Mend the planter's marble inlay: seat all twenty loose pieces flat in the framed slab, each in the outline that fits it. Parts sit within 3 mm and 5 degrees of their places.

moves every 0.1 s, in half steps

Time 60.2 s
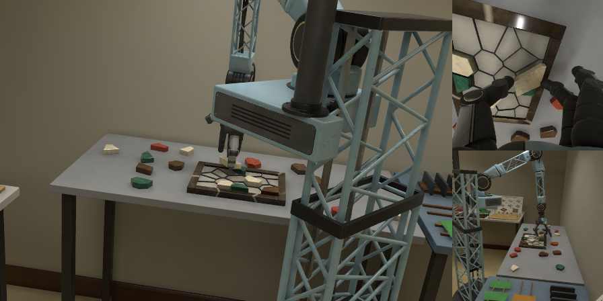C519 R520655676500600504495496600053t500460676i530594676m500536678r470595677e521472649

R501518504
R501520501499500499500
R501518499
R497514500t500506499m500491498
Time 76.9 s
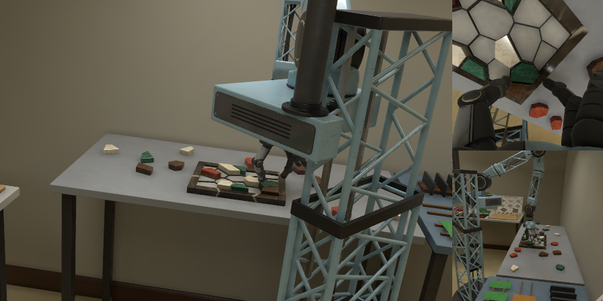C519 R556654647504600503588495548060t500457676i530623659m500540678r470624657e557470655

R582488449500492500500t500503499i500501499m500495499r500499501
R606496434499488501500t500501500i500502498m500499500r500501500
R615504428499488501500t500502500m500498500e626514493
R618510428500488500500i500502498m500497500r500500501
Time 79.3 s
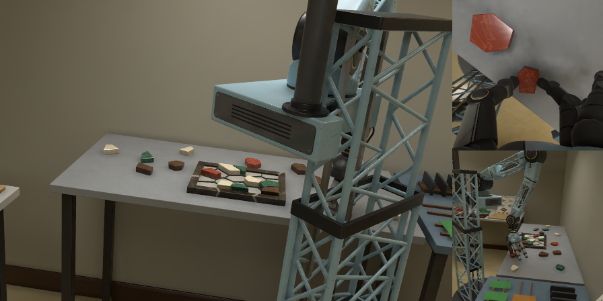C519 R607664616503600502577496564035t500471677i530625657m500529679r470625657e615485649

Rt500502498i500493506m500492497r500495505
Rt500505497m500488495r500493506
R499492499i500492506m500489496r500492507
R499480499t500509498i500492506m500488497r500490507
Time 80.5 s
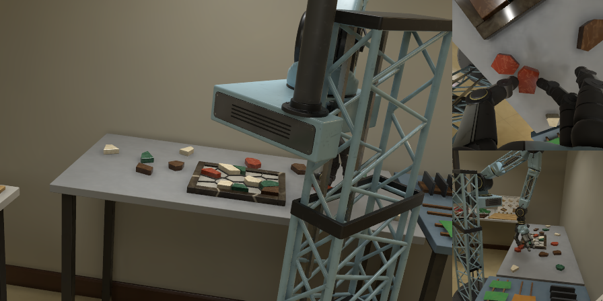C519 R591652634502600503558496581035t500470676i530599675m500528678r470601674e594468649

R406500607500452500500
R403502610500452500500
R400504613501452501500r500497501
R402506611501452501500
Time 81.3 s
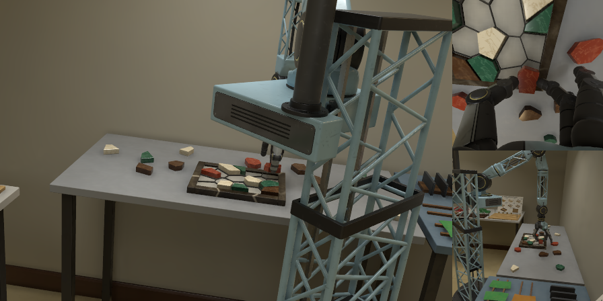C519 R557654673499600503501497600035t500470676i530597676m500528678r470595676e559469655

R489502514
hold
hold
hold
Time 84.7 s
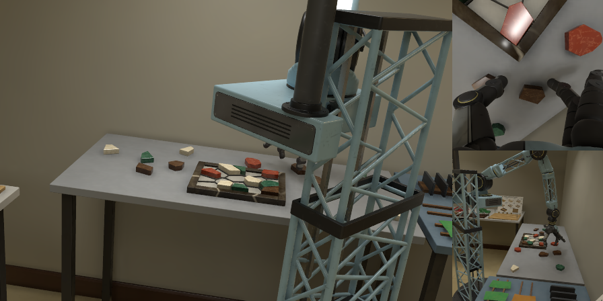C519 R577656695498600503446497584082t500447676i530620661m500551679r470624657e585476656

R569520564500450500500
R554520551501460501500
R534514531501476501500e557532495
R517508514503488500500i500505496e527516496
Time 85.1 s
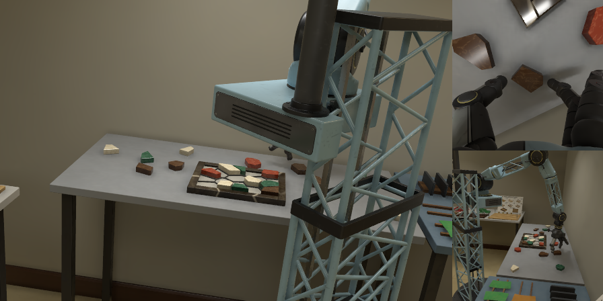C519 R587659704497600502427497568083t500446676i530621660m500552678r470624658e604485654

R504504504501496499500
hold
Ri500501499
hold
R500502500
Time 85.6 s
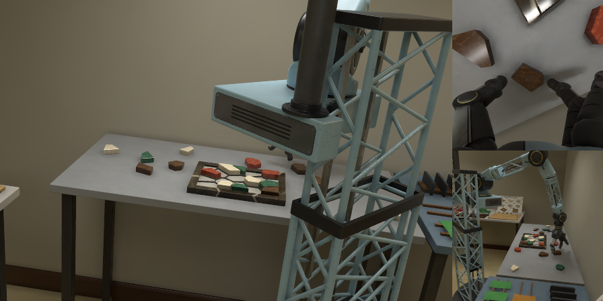C519 R588659704497600502426497567083t500446676i530625657m500552678r470624658e604486654

R499508501
R499516501
R499522499
R500520497t500503500m500497500r500501499
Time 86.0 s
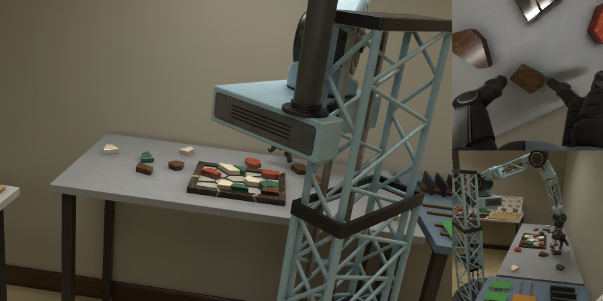C519 R588662705497600502426497567083t500446676i530625657m500552678r470624658e604488656

R500516497t500507500m500494500
R500508500t500510500m500490500
Rt500512500m500489500
Rt500501500i500499501m500498500
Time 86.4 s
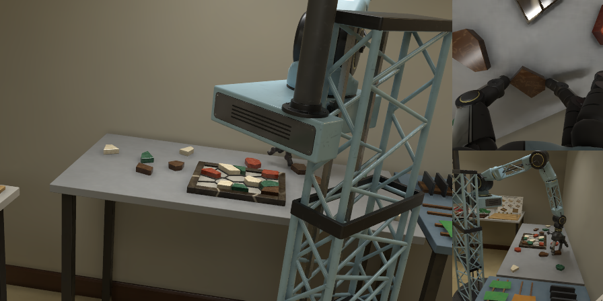C519 R587665704498600502426497567072t500452676i530625657m500547679r470623659e604490656

Rt500503499i500496503m500493498r500499500
Rt500505499i500493506m500488498r500495504
R500496500t500507499i500493506r500492507
R500484500t500509499i500492506m500487498r500493505
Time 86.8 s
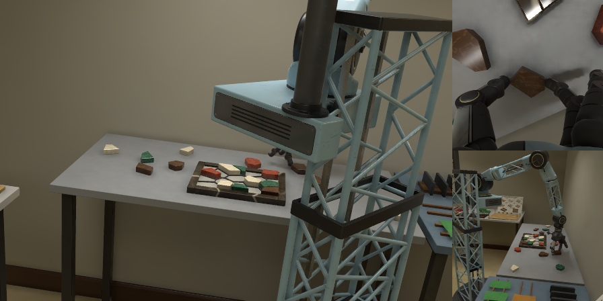C519 R587664704498600502426497567071t500451676i530619662m500546678r470615665e603490656

R500472500i500492506r500495504
R500460500i500492506r500495503
R496456496500504500500i500492505r500494504
R487454490500508500500i500492505
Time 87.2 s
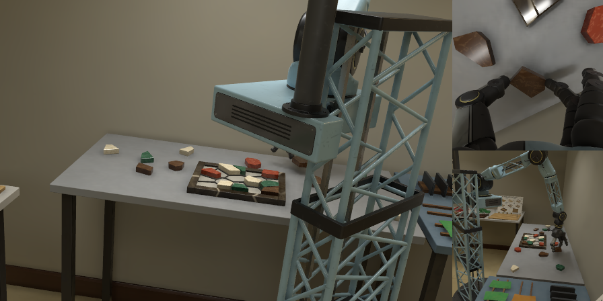C519 R587656704498600503427496568071t500452676i530608670m500546678r470608670e604484654

R465460476499520501500i500492505r500494503
R435472454499538501500i500492504r500496502
R413484437499552501500
R401492432499556501500i500496502r500495502
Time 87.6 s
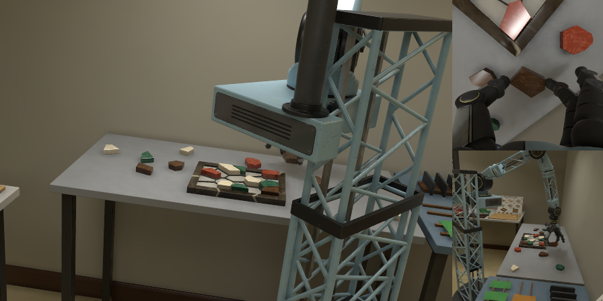C519 R573651694497600503450496586071t500452676i530599674m500546678r470603673e590474653

R401496432499558501500i500495502
R403500430497558500500
R401500429496558501500r500495502
R398500429496558501500
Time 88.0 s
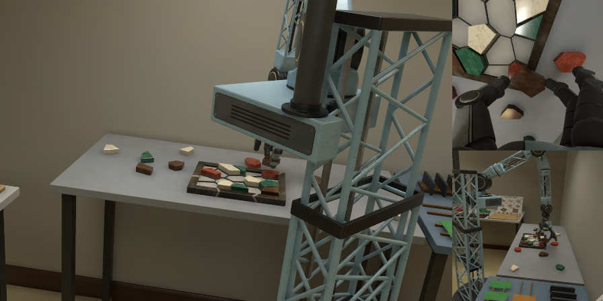C519 R553651680498600502491497600071t500452676i530595676m500546678r470597675e563469654

R396498426499562501500
R391500422497564500500
R384502417496566501500
R383504416496568501500
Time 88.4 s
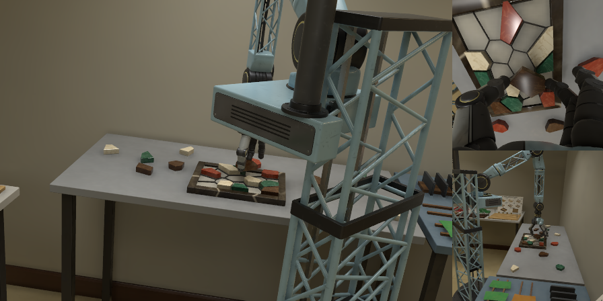C519 R533651665499600502532499595071t500452676i530595676m500546678r470595676e538467651

R383504416496570501500
R384506417494568500500
R391508425496564501500
R411508436497552500500
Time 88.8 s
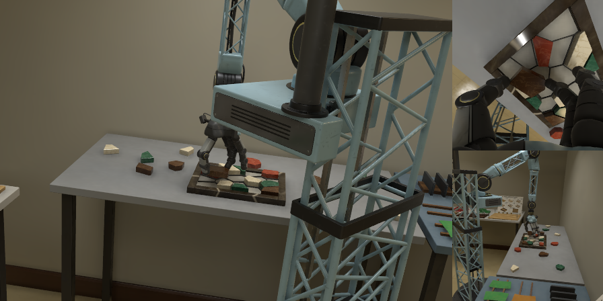C519 R506653647499600499577501564071t500452676i530595676m500546678r470595676e516468643

R444504457497534500500
R470502479499516501500
R492500494
hold
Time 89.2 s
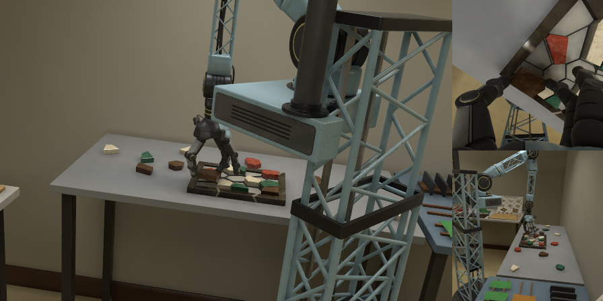C519 R501654643499600499583502555071t500452676i530595676m500546678r470595676e508469640

R499498501500500500500
hold
R500498500
R501500501
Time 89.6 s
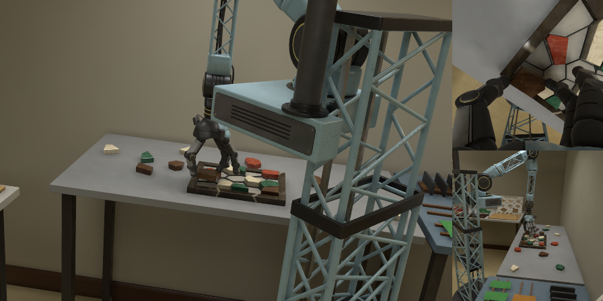C519 R501654643499600499584502555071t500452676i530595676m500546678r470595676e508469640

R501506504496502499500
R501514507494504497500
R501520504
R501520501
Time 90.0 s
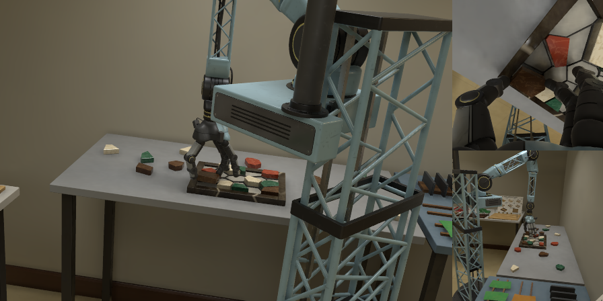C519 R501657644500600496585502553071t500452676i530595676m500546678r470595676e507471641

R501518499
R500514500t500505499m500492499
R500510500t500501500m500499500
R500506500t500499500m500501500
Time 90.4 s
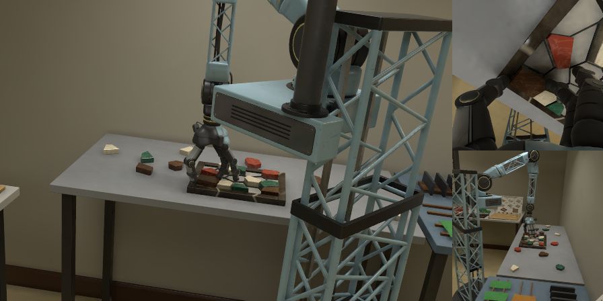C519 R501660643500600496585502553072t500451676i530595676m500547678r470595676e506475643

hold
R500500500t500499500m500501500
Rt500498501
Rm500502500
hold
Rt500492500i500513493m500504500r500514493
Rt500484499i500530481m500502500r500530481
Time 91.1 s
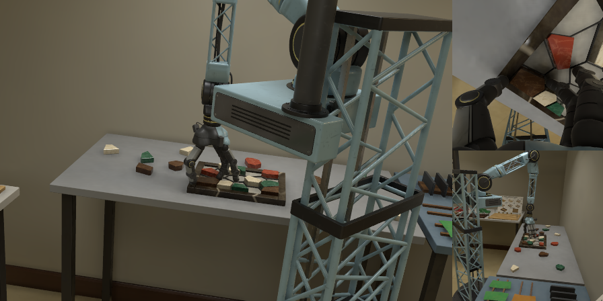C519 R501660643500600496585502553076t500449677i530595676m500548678r470595676e506475643

R500494500t500489499
R500486500t500497499
R500480500t500503500
R499478501t500508500m500497500
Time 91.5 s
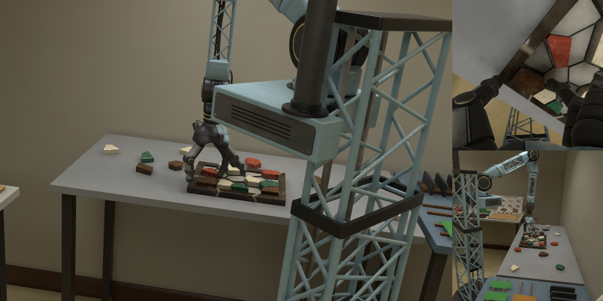C519 R501658643500600497585502553088t500439676i530624657m500550678r470624658e507473642

R490476507500496500500t500510500m500495500
R472478520500486500500t500512500
R442486538501474499500t500511500m500495500
R415492556503462500500t500510500m500495500
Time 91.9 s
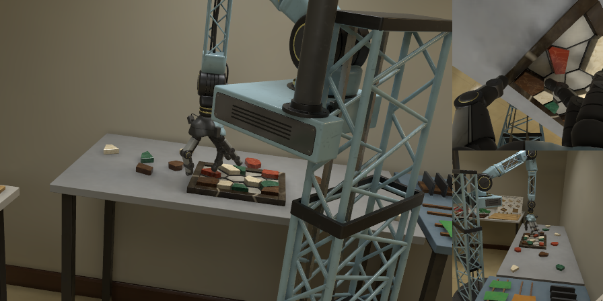C519 R495654648500600497579502561072t500450676i530625657m500545678r470624657e501469636

R396496569503454500500t500505500e439514467
R391498574503450500500t500501500m500499500e445524476
R389500576504450501500t500503499i500499501m500494499r500499501e451530481
R389500576504450501500t500502500i500500499m500499500r500500499e459534490
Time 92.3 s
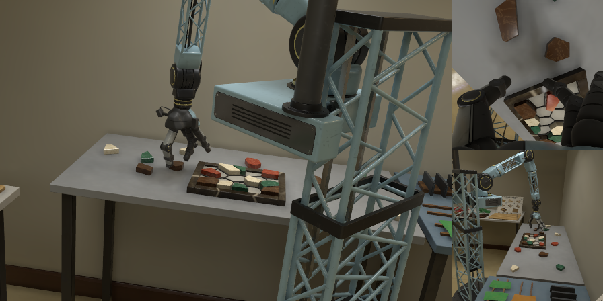C519 R473653663501600499553501585064t500455676i530625657m500542678r470624657e489474631

R389498576504450501500t500503499i500499500m500495499r500499500
R388498577504448501500t500501500i500501499m500501500r500501499
R389500576504450501500i500505496
R388502574504450501500i500505496
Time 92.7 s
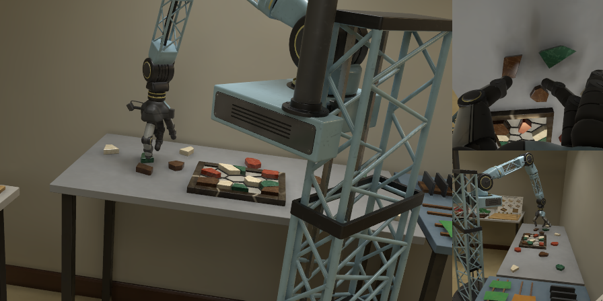C519 R453653677500600501523499597059t500457676i530621660m500539678r470624657e483483631

R389504576504450501500
R391510574504450501500
R395514573504452501500
R399518569503454500500
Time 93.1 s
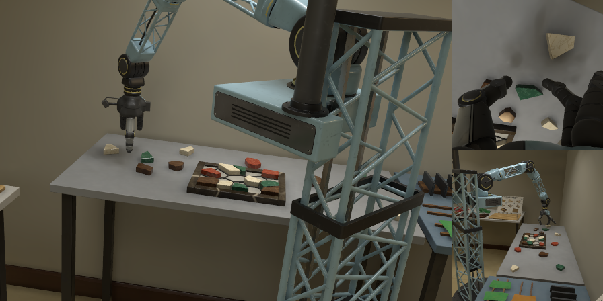C519 R427655695500600502482498598060t500457676i530624658m500540678r470625657e479499635

R408518563501458501500
R418520556503464503500
R442516541503474503500
R466512525503484503500
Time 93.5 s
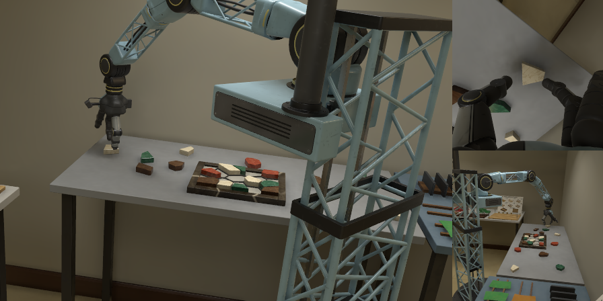C519 R410659706499600503457497590061t500457676i530623658m500540678r470625657e476520638

R486506511
hold
hold
R500500500
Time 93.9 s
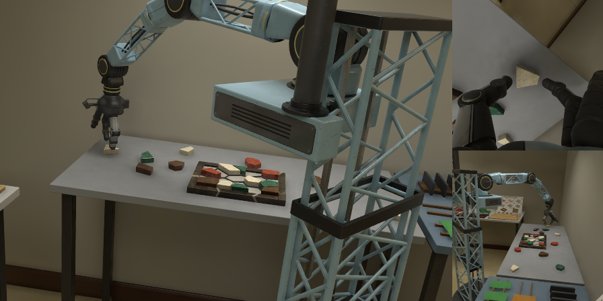C519 R408659708498600503455496589061t500457676i530623658m500540678r470625657e476523638

R500502500500500500500
R500508500
R499514501
R499518501
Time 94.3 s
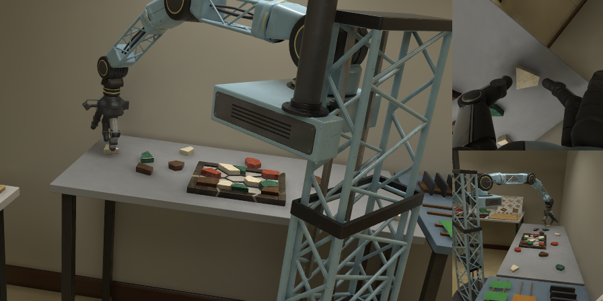C519 R408661708498600503454496589061t500457676i530623658m500540678r470625657e476524639

R500520503t500501500m500499500
R501518501t500505500m500496500
R500514500t500508500m500492500
Rt500511500m500489500
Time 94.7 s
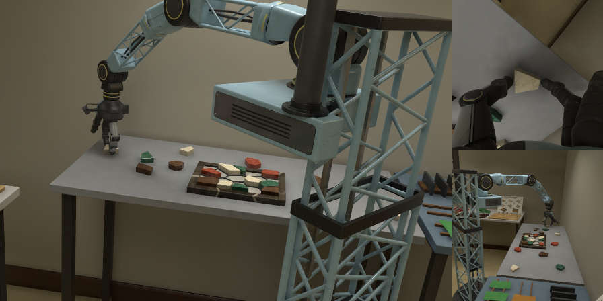C519 R408665708498600503455496589054t500460676i530623658m500537678r470625657e476528639

R500502500500498500500t500512500m500489500
Rt500501499i500501499m500498499r500499501
Rt500503499i500498502m500493498r500494505
R500500500t500505498i500493505m500488497r500493506
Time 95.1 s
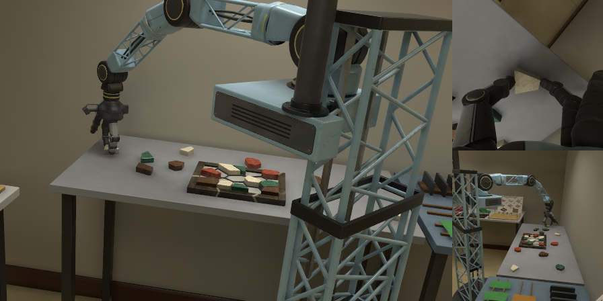C519 R408665708498600503454496589050t500462676i530623659m500535678r470623658e476528639

R500490500i500491508r500493506
R500478500t500508498i500491507m500487497r500492506
R500464500t500509498i500494504r500492506
R501456499500502500500i500495503r500492506
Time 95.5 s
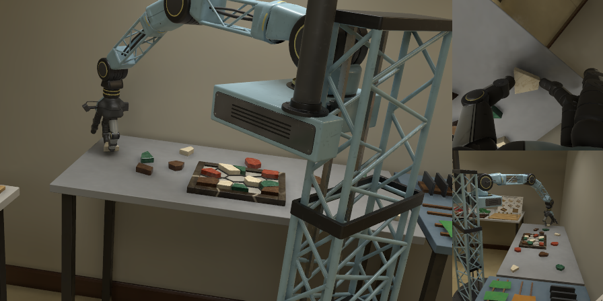C519 R408661708498600503454496589048t500463676i530612668m500534678r470614666e476525639

R511456494500506500500i500494504r500492505
R520456489500514500500i500493504r500492505
R547468473500530500500
R571478461499546501500r500493504
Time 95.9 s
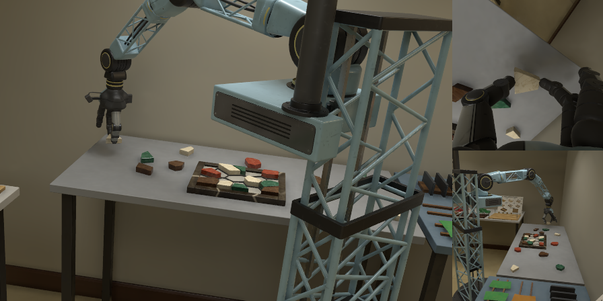C519 R412653705498600504464496593048t500463676i530604672m500534678r470605672e477511637

R592488448499560501500i500496502
R603492442499568501500i500496502
R611498435499572501500
R621500431497578503500i500496502r500498501
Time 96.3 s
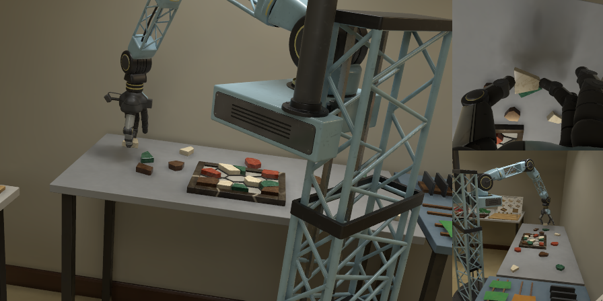C519 R433651694498600505511495599048t500463676i530600674m500534678r470600674e479492632

R628500430497582503500
R630500430497584503500
R629500428496584501500
R629502428496584501500
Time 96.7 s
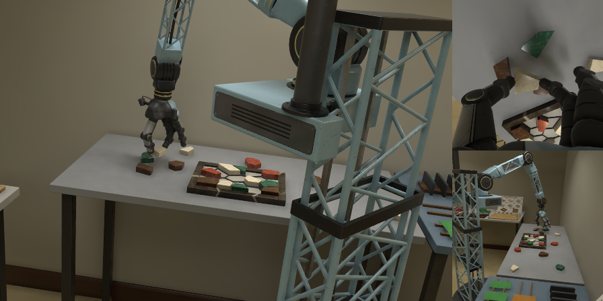C519 R460651679498600504566498575048t500463676i530597676m500534678r470599675e484478629

R629504428494584503500
R629506428494584503500
R626506431494580503500
R612508437494572503500
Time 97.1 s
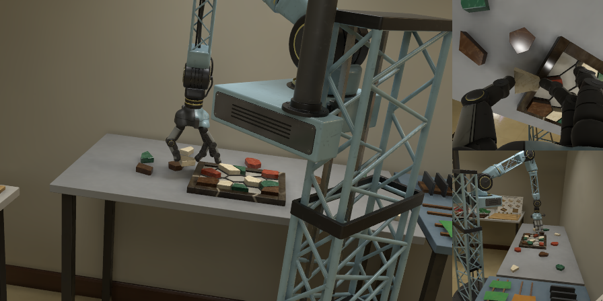C519 R486652664498600503597501524048t500463676i530597676m500534678r470599675e496471634

R595508448496562501500
R568506464496542501500
R540504478497524500500
R516502490500510500500
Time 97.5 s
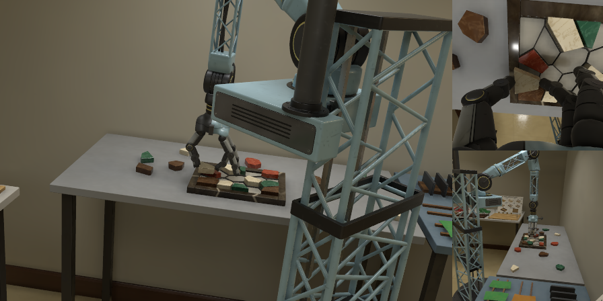C519 R502654655497600502599503490048t500463676i530597676m500534678r470599675e511469643

R503500497500502500500
hold
hold
R501506501497500500500
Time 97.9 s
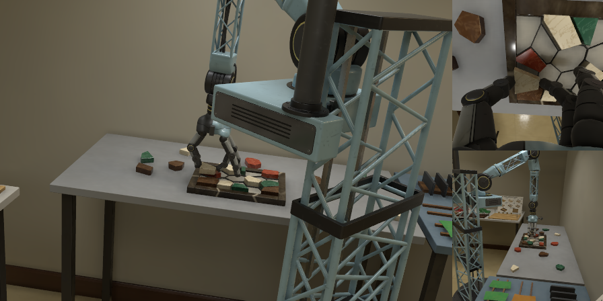C519 R502654655497600502599503489048t500463676i530597676m500534678r470599675e512469643

R503514503496502501500
R503520503
R503520503
R500518500
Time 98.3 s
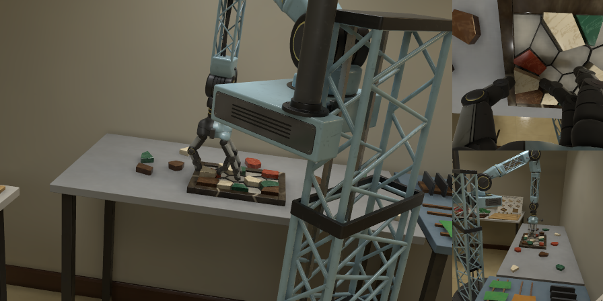C519 R503657656497600500599503488048t500463676i530597676m500534678r470599675e513473646

R499516499t500506499i500499500m500491498r500499500
R500512500t500502500m500497500
R500506500t500499500i500501500m500501500r500501500
R500502500i500501500r500501500
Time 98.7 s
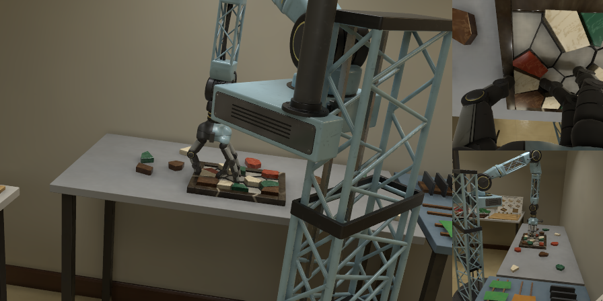C519 R502660655497600500599503488050t500462676i530597676m500535678r470598675e514475648

R500502500t500499500m500501500
Rt500499500
Rt500498500m500502500
hold
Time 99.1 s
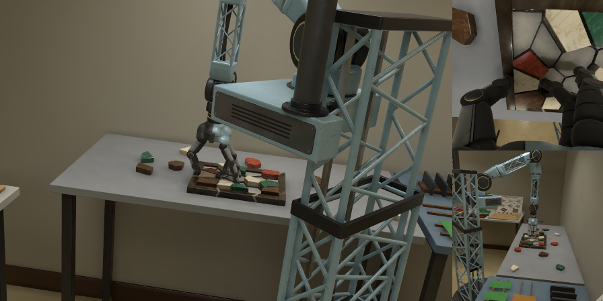C519 R502660655497600500599503488054t500460676i530598676m500536678r470599675e514476648

hold
R500494500i500506497m500501500r500506497
R500488500i500515491m500501500r500514491
R500480500i500520487r500518488
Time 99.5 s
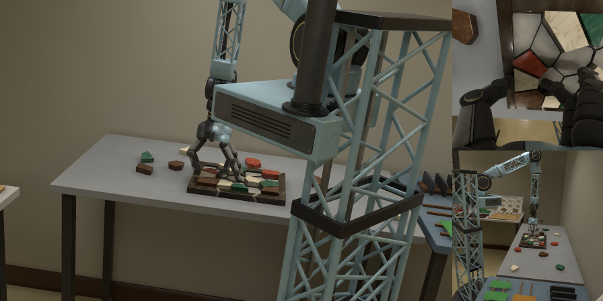C519 R502659656497600500599503488056t500459676i530606671m500538678r470607670e514475647

R500478500t500502500i500522484m500498500r500521484
R492476503500498500500t500505500m500496500
R479478513500496500500t500504499i500507494m500495499r500507494
R452482534501492499500t500501500i500502498m500499500r500503497e437492459
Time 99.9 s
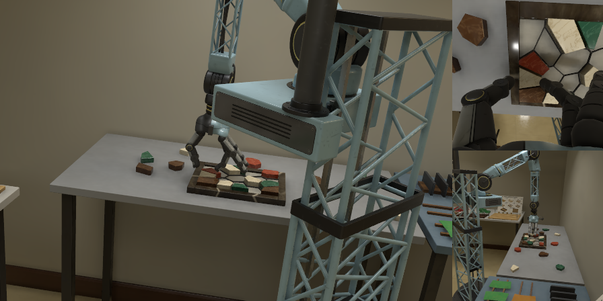C519 R500654658496600500599504490049t500463676i530624658m500534678r470624658e511470643

R426490551500486497500t500501500m500499500r500501499e410506449
R405494563501482496500t500503499i500499501m500495499r500499501e397522444
R395498570501482496500t500501500i500501499m500499500r500501500e397534447
R391502574501482496500t500502500m500498500e405544453
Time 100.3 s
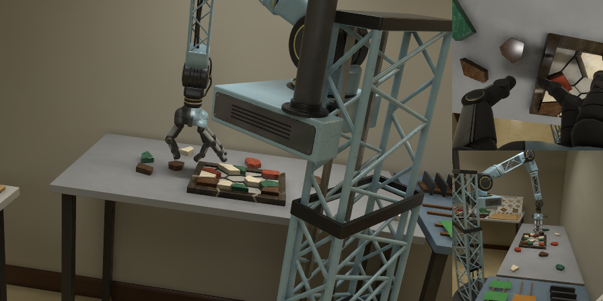C519 R480653671499600500600501502045t500464675i530624658m500532677r470624657e492474633

R389506576501480496500m500502501e417556464
R388512577501480496500e429566474
R388516577503480497500
R395522573503482497500
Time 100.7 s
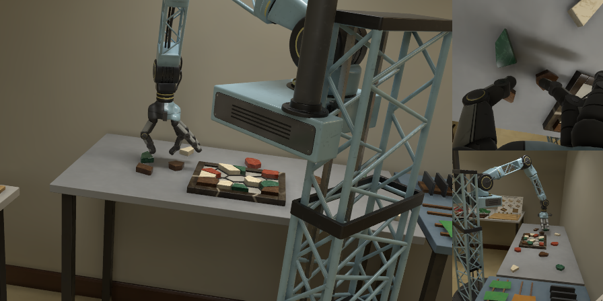C519 R457656687502600500599498517045t500465676i530625657m500533678r470625657e476487627

R405520566501484499500
R432518548501488499500
R460512528503492500500
R486506511
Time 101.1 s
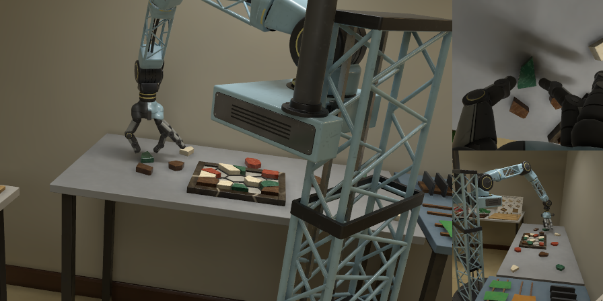C519 R444659696504600501597496525045t500465676i530625657m500533678r470625657e470501626

R497502503
hold
R500500500
hold
R501504501
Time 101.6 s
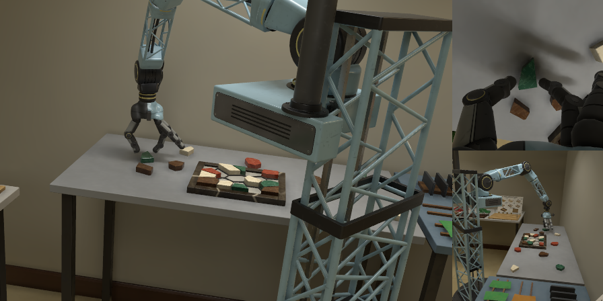C519 R444659696504600501597496525045t500465676i530625657m500533678r470625657e470501626

R503512503
R503520503499500501500
R501524501m500498500
R501520501t500504500m500495500
